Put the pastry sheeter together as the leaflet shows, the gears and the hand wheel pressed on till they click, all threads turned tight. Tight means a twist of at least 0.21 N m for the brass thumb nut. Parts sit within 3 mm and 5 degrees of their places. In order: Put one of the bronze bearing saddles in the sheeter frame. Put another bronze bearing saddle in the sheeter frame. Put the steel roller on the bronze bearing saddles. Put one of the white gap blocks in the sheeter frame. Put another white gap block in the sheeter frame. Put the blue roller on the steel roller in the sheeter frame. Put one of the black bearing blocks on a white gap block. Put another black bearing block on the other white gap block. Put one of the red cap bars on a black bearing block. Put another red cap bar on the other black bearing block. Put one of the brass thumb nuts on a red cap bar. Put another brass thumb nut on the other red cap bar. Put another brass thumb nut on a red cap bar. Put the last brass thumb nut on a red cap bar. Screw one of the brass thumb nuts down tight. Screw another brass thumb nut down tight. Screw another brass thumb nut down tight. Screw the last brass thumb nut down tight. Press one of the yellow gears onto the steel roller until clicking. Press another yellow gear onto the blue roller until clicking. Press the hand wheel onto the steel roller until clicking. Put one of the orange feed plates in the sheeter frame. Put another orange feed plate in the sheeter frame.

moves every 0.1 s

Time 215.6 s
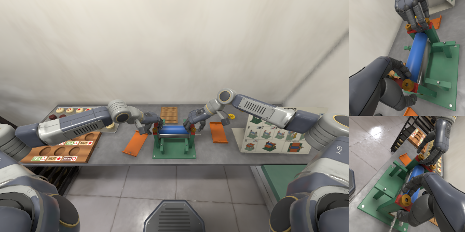C548 R525628339500600500400500491040t515519625i524574625m506574625r490541566l478539560e606567291 L472628339500600500429499429040t515480624i524425626m507425625r490460566l479461559e384570285 E500548

R500499500500463500500e476507523 L501500499500463500500
R500499499500461500500 L501500499500461500500
R500499500501457500500e465500528 L501499500500457500500m499500500
R499500500501455499500 L501499500501454500500
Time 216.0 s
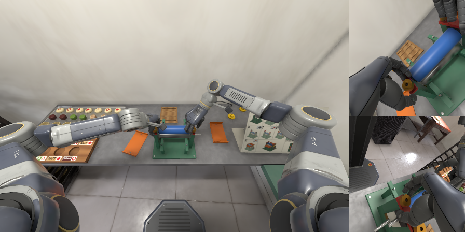C548 R525628340499600500424500435040t515519625i524574625m506574625r490541566l478539560e594569301 L473628339500600500482500402039t515480624i524425626m506425625r490460566l479461559e389574291 E500548

R499500499500455499500e458494526 L501500500501454500500
R500500499500455499500 L501500499500454500500
R500499499500455500500e459493519 L501499499499454501500e545512529
R500499498500455500500 L501500498499455501500e545495529
